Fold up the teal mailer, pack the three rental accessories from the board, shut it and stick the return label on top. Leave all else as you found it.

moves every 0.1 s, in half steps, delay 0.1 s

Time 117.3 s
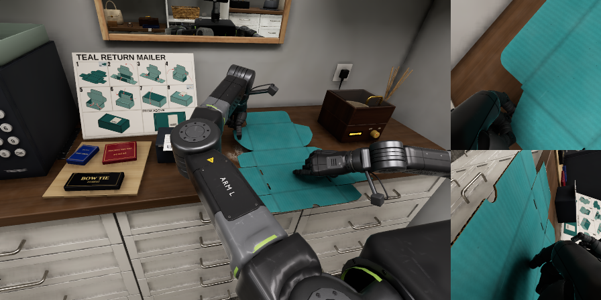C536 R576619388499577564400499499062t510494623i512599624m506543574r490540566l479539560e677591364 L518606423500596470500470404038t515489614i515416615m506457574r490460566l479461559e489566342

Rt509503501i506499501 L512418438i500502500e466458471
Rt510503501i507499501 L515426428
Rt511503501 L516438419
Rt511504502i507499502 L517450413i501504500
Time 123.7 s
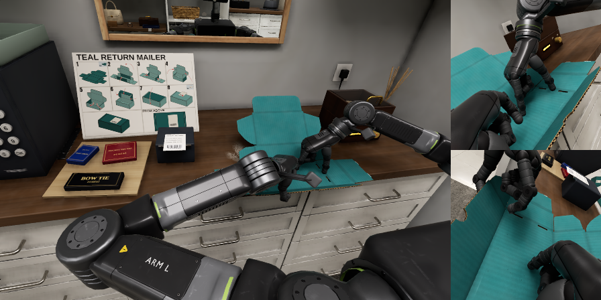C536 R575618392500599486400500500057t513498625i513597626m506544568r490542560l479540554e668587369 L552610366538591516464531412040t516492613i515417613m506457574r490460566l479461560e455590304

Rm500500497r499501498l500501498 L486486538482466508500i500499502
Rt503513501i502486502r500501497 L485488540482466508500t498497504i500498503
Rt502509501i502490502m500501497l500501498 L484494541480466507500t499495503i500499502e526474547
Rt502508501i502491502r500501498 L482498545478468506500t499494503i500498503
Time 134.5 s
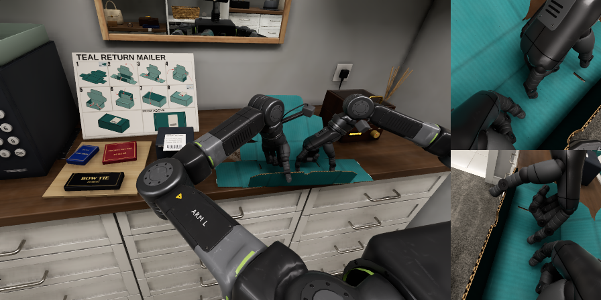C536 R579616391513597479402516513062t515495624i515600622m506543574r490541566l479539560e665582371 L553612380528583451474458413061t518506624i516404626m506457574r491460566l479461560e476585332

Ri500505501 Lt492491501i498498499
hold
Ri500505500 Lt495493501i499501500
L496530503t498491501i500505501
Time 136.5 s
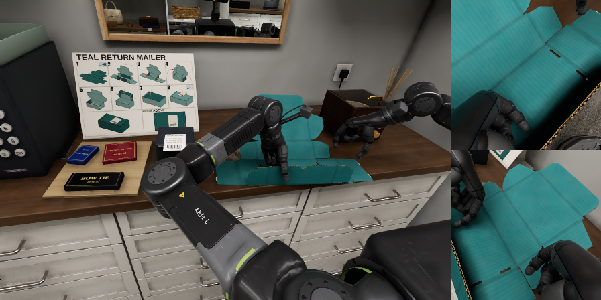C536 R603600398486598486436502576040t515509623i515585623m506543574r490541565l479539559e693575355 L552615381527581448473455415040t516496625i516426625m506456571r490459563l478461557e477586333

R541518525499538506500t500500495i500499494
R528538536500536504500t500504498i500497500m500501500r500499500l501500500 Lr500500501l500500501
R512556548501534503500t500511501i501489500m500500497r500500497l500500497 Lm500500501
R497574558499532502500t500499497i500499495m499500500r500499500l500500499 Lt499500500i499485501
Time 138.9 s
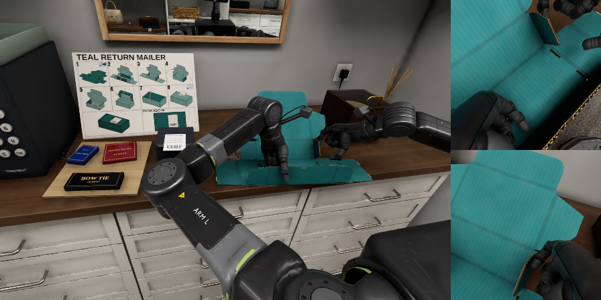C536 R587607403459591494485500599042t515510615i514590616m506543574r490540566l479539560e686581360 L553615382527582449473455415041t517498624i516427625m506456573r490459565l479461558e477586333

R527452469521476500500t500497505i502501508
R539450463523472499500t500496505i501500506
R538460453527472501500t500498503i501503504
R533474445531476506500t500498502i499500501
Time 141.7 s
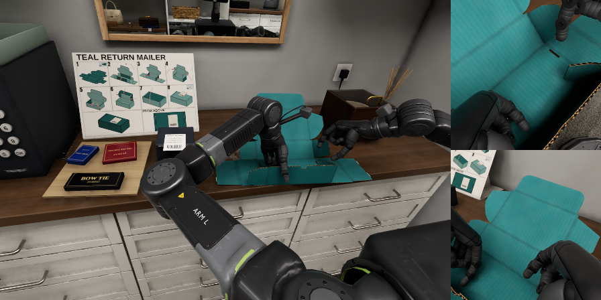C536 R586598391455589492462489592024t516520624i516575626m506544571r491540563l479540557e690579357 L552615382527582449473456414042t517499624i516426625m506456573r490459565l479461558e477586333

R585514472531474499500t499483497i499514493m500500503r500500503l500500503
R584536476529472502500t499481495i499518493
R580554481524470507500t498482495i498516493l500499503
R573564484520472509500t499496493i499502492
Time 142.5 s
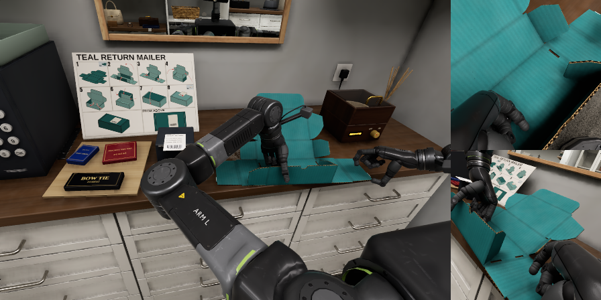C536 R615616384450586505438460567033t515513611i515580612m506544574r491540566l479539560e715577320 L553615382527582449474456414042t517498624i516426625m506456573r490459565l479461558e477586333

R508542507t501504499i501496498m500500499r500500499l500500499
Rt501507498i501493497m500500497r500500497l500500497
Rt501510498i502490497l501500497
Rt500506498i500494498m500500497r500500497
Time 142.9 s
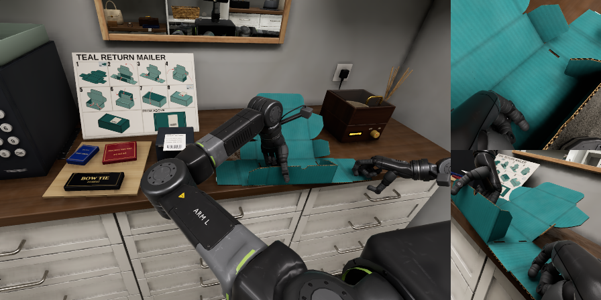C536 R616623385449586505436458565023t516520609i516573610m506544572r490540564l479539557e715578320 L553615382527582449474456414042t517498624i516426625m506456573r490459565l479461558e477586333

Rt500492500i499508500m500500503r500500502l500500502
Rr500500502l500500502
Rt500492500r500500502
R498500503r500500502l500500502
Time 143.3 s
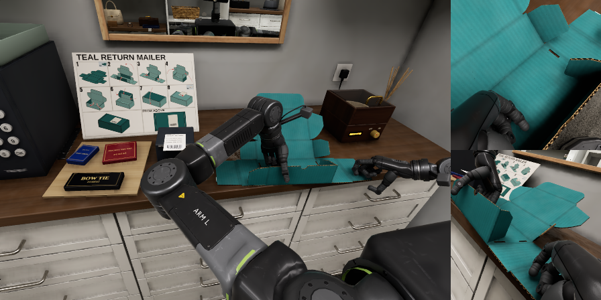C536 R616623385449586505436458565030t516515609i516578609m506544574r490540564l479539558e715578320 L553615382527582449474456414042t517498624i516426625m506456573r490459565l479461558e477586333

R497500517500498500500i500501500l500500501
R496498532500496500500
R495498541500494500500
R495496541499498502500t500499501i500501501
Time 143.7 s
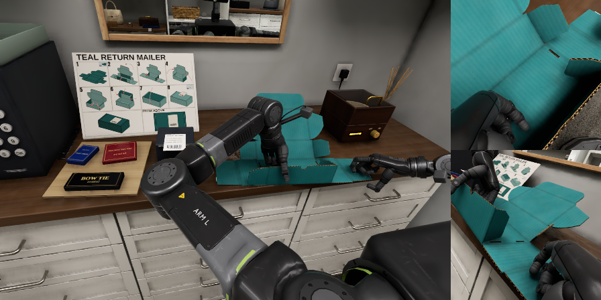C536 R616623389449586504435458564031t516515608i516579609m506544574r490540566l479539559e714580322 L553615382527582449474456414042t517498624i516426625m506456573r490459565l479461558e477586333

R499482530495510504500
R504466518492526507500t499498502i499502502
R505448507493534512500
R504442505495536518500t499497504i500502504
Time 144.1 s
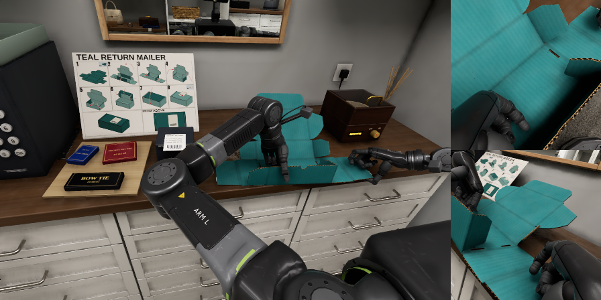C536 R616618394446584507445458573034t515513610i515581611m506544574r490540566l479539559e714580323 L553615382527582449474455414042t517498624i516426625m506456573r490459565l479461558e477586333

R503444504495534518500t499498503
R502448505495534518500t499497504i500501503
R499450506496534516500t499496505i500503504
R499448506493534517500t500498503i500502502
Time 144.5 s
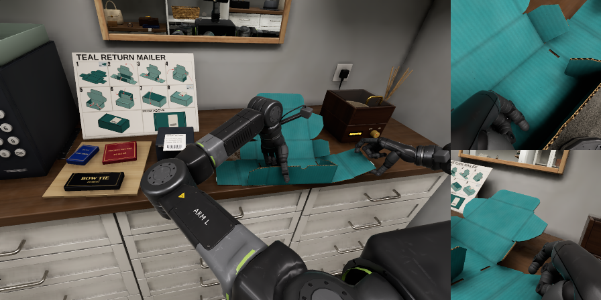C536 R617608395440578517466456583039t514509614i515583615m506544574r490540566l479539559e715577320 L553615382527582449474455414042t517498624i516426625m506456573r490459565l479461558e477586333

R492442509489534515500t500497507i500506509
R487438511486534513500t502499506i500502505
R477442512479532509500t502500506i500505506e482502547
R470446513474530509500t502504503i500501502
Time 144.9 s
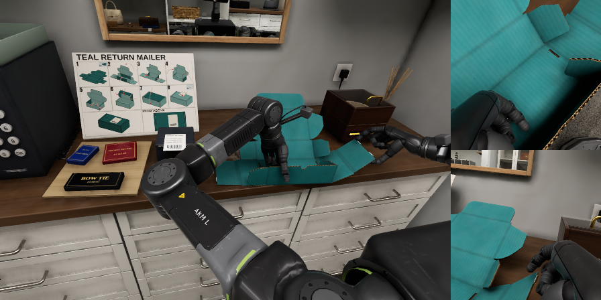C536 R616597397438574525489460591047t513504622i515588623m506544574r490540566l479539559e715577320 L553615382527582449474455414042t517498624i516426625m506456573r490459565l479461558e477586333

R460456510472528505500t503500502i500506502
R452466503469526501500t502500500i500501501
R440472496473522499500t501496500i500502501
R430478490480520498500t504498499i500498500
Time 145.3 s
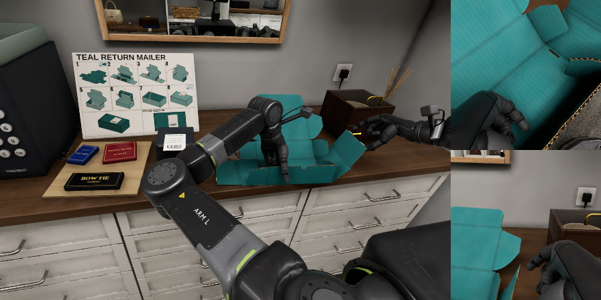C536 R607589398440577522510480597049t514504624i515593625m506544574r490540566l479539559e706577340 L553615382527582449474455414042t517498624i516426624m506456573r490459565l479461558e477586333

R422488488489514499500t503499500
R422498488t503496500i500501500
R446504502499496511500
R477506517502490524500t501498500i500501500
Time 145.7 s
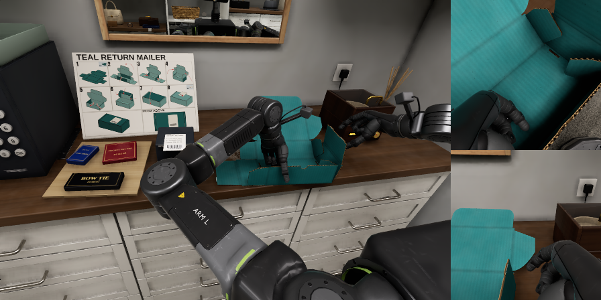C536 R594587396442578522515485598051t517502624i515593625m506544574r490540566l479539559e695578353 L552615382527582449474455414042t517498624i516426625m506456573r490459565l479461558e477586333

R501506531504486534500t500495500i500503500e543522456
R506506531503484536500t500498500i500501500
R506508531493488533500t499494500i500505500
R502514529480494528500t499498500i500502500
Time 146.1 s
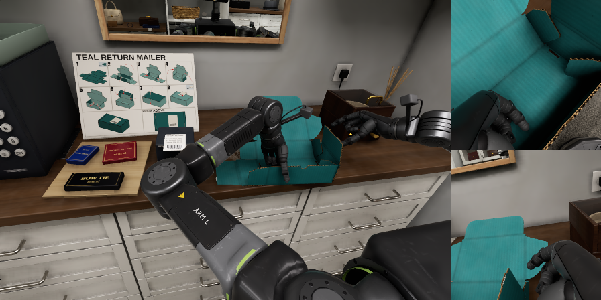C536 R593588401424563516509486599057t516497624i515596625m506544574r490540566l479539559e699581348 L553615382527582449474455414042t517498624i516426625m506456573r490459565l479461558e477586333

R501516526470502517500t499496500i500504500
R500518521465506510500t500498500
R500518516461508503500t501498500i501503500
R500520516460508502500i500501500
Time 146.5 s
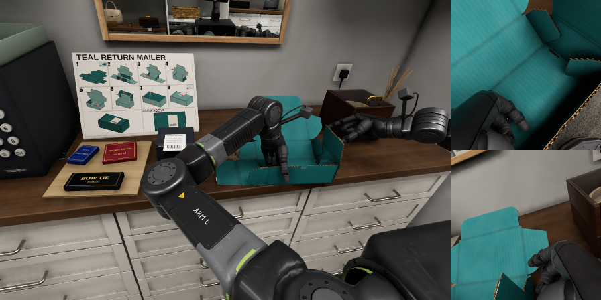C536 R593591406418556505511507599065t515491624i515601625m506544574r490540566l479539559e700583347 L553615382527582449474455414042t517498624i516426625m506456573r490459565l479461558e477586333

R500520516461508501500t501500500i500502500
R499520513461508501500
R499520513461508501500i500502499
R501520514461508501500t501501500i500501500
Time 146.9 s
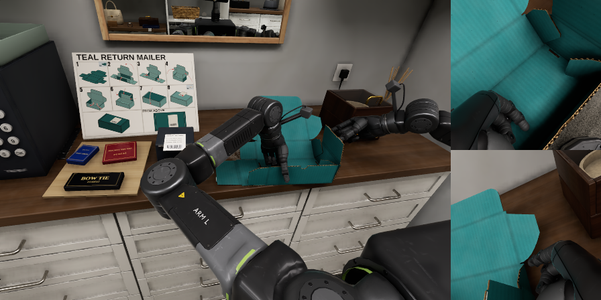C536 R593595408417555494516534593067t515491623i515601625m506544574r490540566l479539559e696583351 L553615382527582449474455414042t517498624i516426625m506456573r490459565l479461558e477586333

R501520514461508501500t501500500i500504499
R499518513463508500500t501500499
R500512509475506500500
Rt502501500
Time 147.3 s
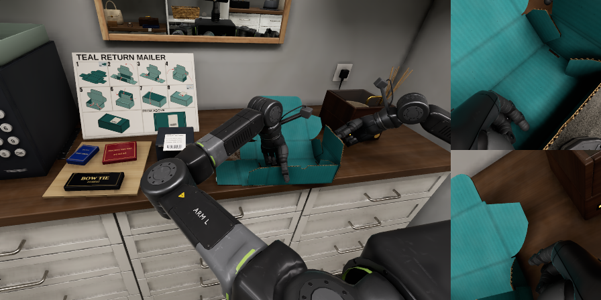C536 R593599410416552485520556580068t515491623i515604624m506544574r490540566l479539559e692583354 L553615382527582449474455414042t517498624i516426625m506456573r490459565l479461558e477586333

Rt502502501
Rt502503501
Rt502503501
Rt502502500
hold
R499502502
hold
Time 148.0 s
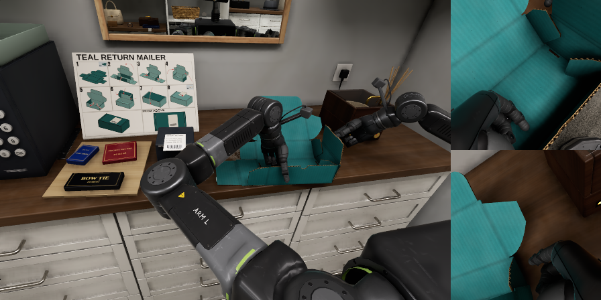C536 R594599410416551484520558579065t518493623i515604624m506544574r490540566l479539559e691583355 L553615382527582449474455414042t517498624i516426625m506456573r490459565l479461558e477586333

hold
hold
R496512511486498504500t499504502i500497501
R492524523477494508500t499500500i500502499
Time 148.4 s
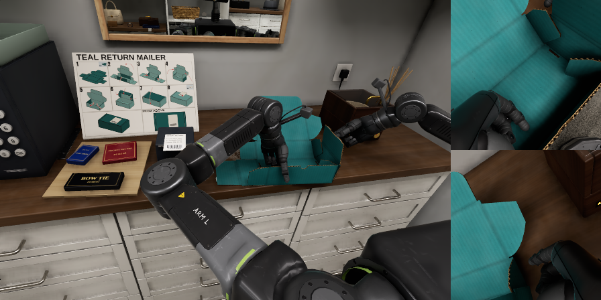C536 R594600411416551484520558579065t518493623i515604624m506544574r490540566l479539559e691583355 L553615382527582449474455414042t517498624i516426625m506456573r490459565l479461558e477586333

R485532531479484513500t500499500e473518519
R480528528492474518500e474522518
R478520519500468521500
R477512512504466521500t501501500
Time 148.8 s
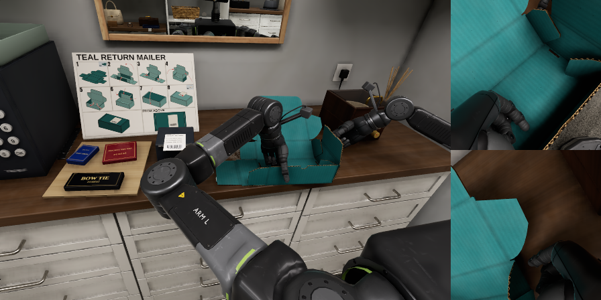C536 R591604415414542470508568573066t517492623i515602625m506544574r490540566l479539559e687586358 L553615382527582449474455414042t517498624i516426624m506456573r490459565l479461558e477586333

R477506508504466521500
R477506503504468518500t500501500
R484496491505476512500t500501500
R490484476509484505500
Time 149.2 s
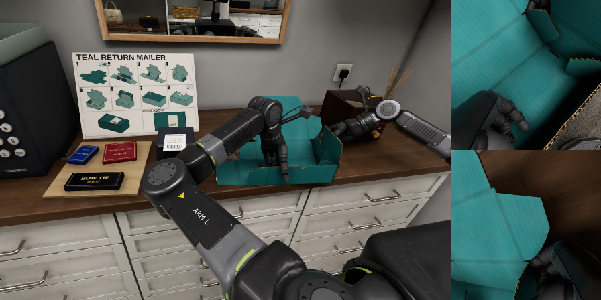C536 R587606416418531451481566573065t518492623i515601625m506544574r490540566l479539559e681592362 L553615382527582449474455414042t517499624i516426624m506456573r490459565l479461558e477586333

R495476465512488502500i501505499
R496474459512488502500i501504499
R494478458508490502500i502503499
R495480456505492503500i502499501
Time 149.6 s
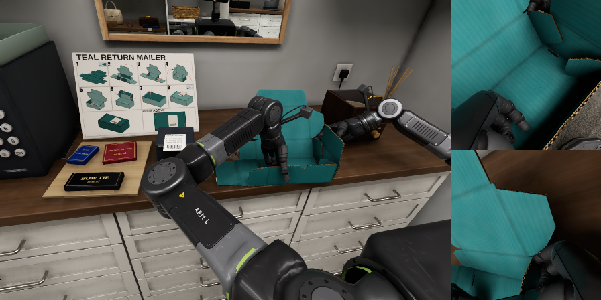C536 R587602410422532446472559575069t517493623i514610622m506544574r490540566l479539559e683592360 L552615382527582449474456414043t517499624i516426624m506456573r490459565l479461558e477586333

R494484453503494502500i502496502
R493486452503496499500t500504502i501487505
R489496466501508494500i501485506
R486504480503520490500t499507502i501491503
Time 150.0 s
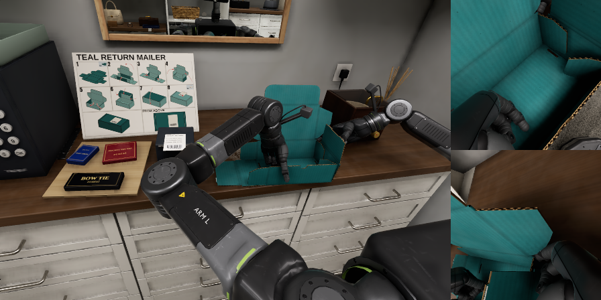C536 R588600404423533446471557577069t517493624i515611621m506544574r490540566l479539559e686592358 L553615382527582449474455414043t517499624i516426624m506456573r490459565l479461558e477586333

R486508488506530490500t498510501i500492502m500500499r500500499l500500499 L498516495
R485510487509532492500m500500497r500500498l500500498
R482512483513534493500t499509500i499495501r500500497e519484488
R480516482514532492500t499509500i499495501m500500497r500500497l501501498
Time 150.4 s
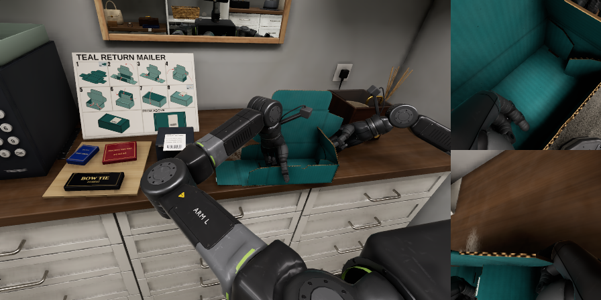C536 R586601403417540461488555583059t516498625i516601625m506544573r490540565l478539559e690590355 L552615382527582449474455414043t517499624i516426624m506456573r490459565l479461558e477586333

R480520482518530489500t500510501i499494502m500500497l501501498
R482524483521528487500t500510501i499494501m500500497r500501498l501501498
R485526487521528487500t500510501i499494501r500501498
R489526491520528486500t499513500i498489502l500500499
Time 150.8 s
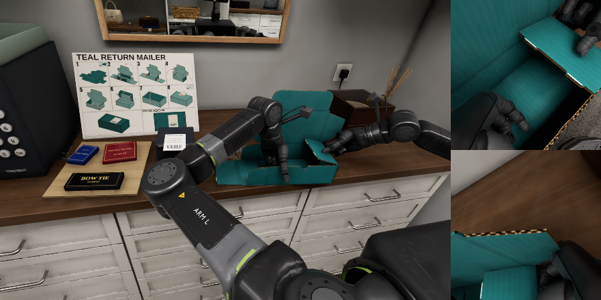C536 R583604402414549484509544589052t516504625i517598626m507544569r490540562l479540556e692588354 L552615382527582449474455415043t517499624i516426624m506456573r490459565l479461558e477586333

R494518503516526479500t499513499i498488502m500500499r500501498l500500499
R498512512512524470500t496515499i498486502m500500498l500500498
R502506513506526464500t494518499i498486502r500501498
R506502510505530464500t492521499i499488501m500501498r499501498l500501498
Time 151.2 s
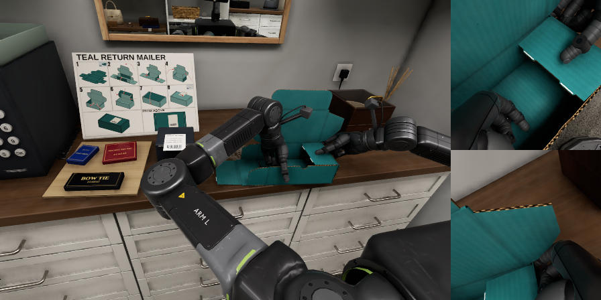C536 R583607404419559503527532591051t524502625i516592627m507544567r490541560l479540554e688588357 L552615382527582449474455414043t517499624i516426624m506456573r490459565l479461558e477586333

R508500509506534464500t491518500i500495500m500501498r499501498l500501498e442472541
R509500505505536464500t491521500i500493500m500501498r500501498e442468541
R507500492503528463500t492526499i501489500m500500498
R501500478500518463500t492527499
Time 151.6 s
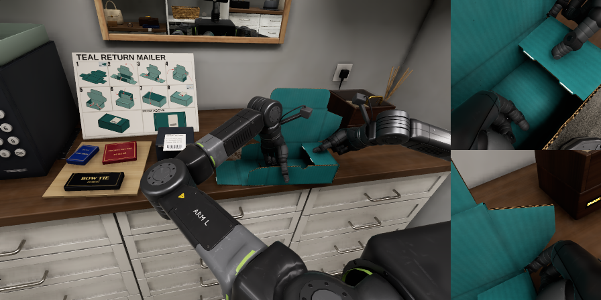C536 R585605405435574517549524584050t525500624i515586628m507545565r490543557l478541552e679583364 L552615381527582449474456414042t517498624i516425625m506456573r490459565l479461558e477586333

R499502469500508463500t492528497i501487500
R498502462503500467500t490519498i500494500
R497504457507490472500t487508499i500501500m500500501r500500501
R497506457507482479500t486497500i500507499m500500503r500499502l500499502
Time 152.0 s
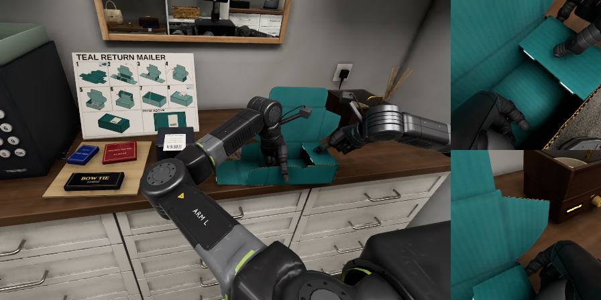C536 R585603400452585521559513580034t530515623i515584628m507545563r490543557l478541552e669577370 L552615381527582449473456415042t517498624i516426625m506456573r490459565l479461558e477586333

R498508467506484485500t486492501m500499504r500499503l501499503
Rm500499504r500499503
Rl500500502
Rm500500502
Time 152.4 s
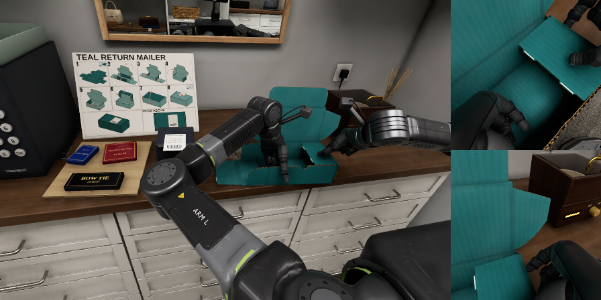C536 R585603395458588521554506584032t529521622i515592627m507544567r490542560l479540554e668576370 L552615382527582449473456414042t517498624i516426625m506456573r490459565l479461558e477586333

Rr500499501
L497496496l500500501
L495460497496500500500t498500500i499482501m500500501
L501430503495492493500t499503500i499481501r500500501e500464504
L513418505495482484500t499507500i499488500m500500501
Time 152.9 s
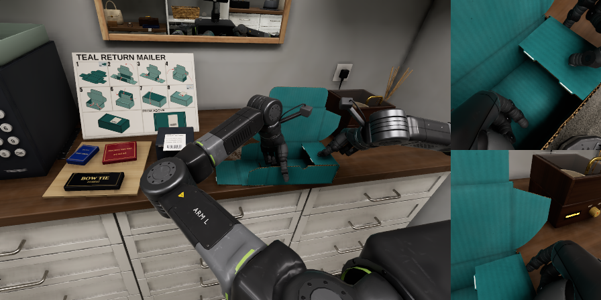C536 R585603395458588521554506584033t529520622i515592627m507544569r490541561l478540555e668576370 L552613381527581448473454415047t516497624i515414626m506456573r490459565l478461559e477585333

R499514493 L527428506494474478500t500504500i500496500
Ri501499500 L534444505494470474500t500506500i500495500
Rt488495501i501497501m500500499 L542460507495468472500t500505500i500495500
Rt487493501i500499500 L549478507495468472500
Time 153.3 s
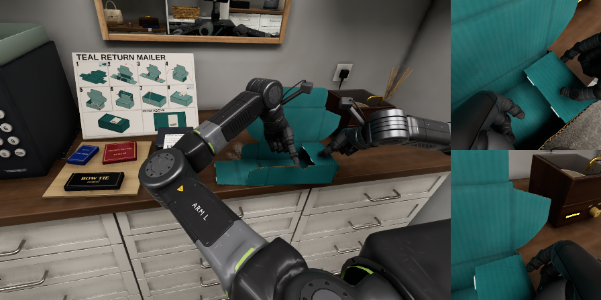C536 R585603395458588521554506584033t528519622i515591627m507544569r490541561l478540555e668576370 L557598383545575451480454413059t515504625i515403626m506456574r490459566l478461559e477580334

L556500506496470475500t500501500
Rm500500501 L557528505498472478500
R501510494494494499500 L545536502499480486500
R502504497481490505500t488493501 L523524499499490493500
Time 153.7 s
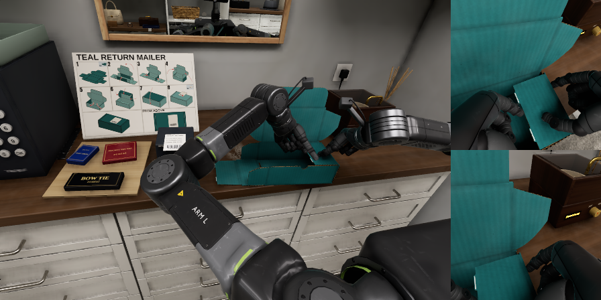C536 R585603395458588521554506584033t528519621i515591627m507544569r490541561l478540555e668576370 L568598385566564461491455411065t515508624i514399625m506456574r490459566l478461559e477585334

R504496500474484510500
R509492500474478510500 L505498498501500498500i504499500
R511492501481470510500 Li503499500
R511494501486466508500 Li503498500
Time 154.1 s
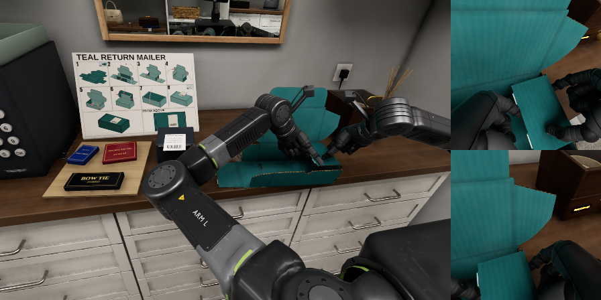C536 R586602394453588504545521587041t517513622i514594626m506544570r490541561l478540555e673577368 L571601385570562464494454411064t515507624i514400625m506456574r490459566l478461559e478588333

R511496501493462505500e542506478
R513498501496462503500t498500501i501497501m500500499e538502478 Li500499500
R513498501499462502500t498499502i501497500 Li498501500
R512500500500462500500t498501502i501496500r499501499l501500499
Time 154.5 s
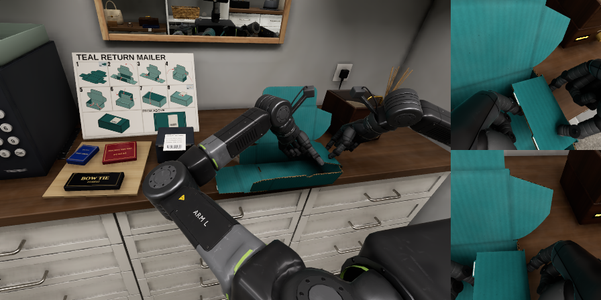C536 R588601394451586486523529593041t518511623i515591627m506544569r490541561l478540555e680578364 L571601385570561463494454411065t515507624i517398625m506456574r490459566l478461559e478588333

R511506501506462497500t498503501i500496500m500500499
R508508502510464494500t499505501i500496501m500500498r500501498
R508510502517466491500t499505500i500495500m500500497r500501498l500500498
R505512498521470491500t498490500i500505499m500500506r500500502l500499502
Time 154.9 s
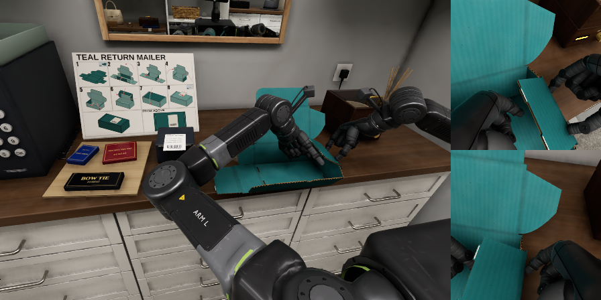C536 R590602395457587476498526597039t517511625i515587627m507544568r490541560l479540555e684579361 L571601385570561463494454411065t515507624i515399625m506456574r490459566l478461559e478588333

R504518497528478491500t497487499m500500506
R500524496535492495500t495488499i500506499m500500506r500499503
R496522495539500497500t495496499i500502499r500500502l500500502
R498498499498500499500t494504500r500500502
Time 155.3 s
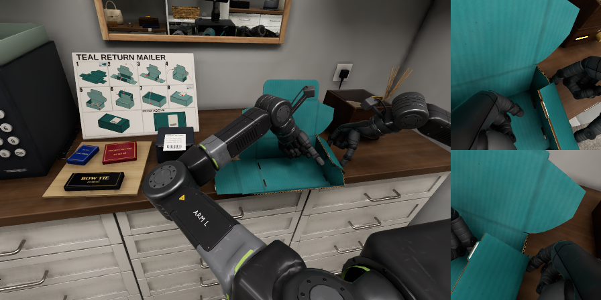C536 R592604395464592484485511598058t518494624i515591626m507543573r490541562l478539556e687580359 L571601385570562463494454411065t515507624i515399625m506456574r490459566l478461559e478588333

Rt494509501m500500501r500500502l500500502
Rt499506501r500500502
Rt502504501
Rr500499501l501500501
